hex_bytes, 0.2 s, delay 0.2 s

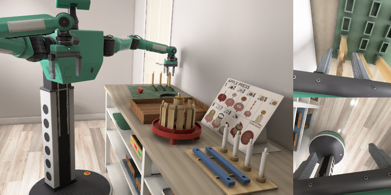R -322 208 1102, 0 100 0, -64 0 -77, 110. L 224 399 2331, 1 100 0, -99 1 -17, 40. Base. Camera 530, 1 26 97, 100 -5 0

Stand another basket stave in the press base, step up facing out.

80080080080080080000080380080A800800800A2B800800800
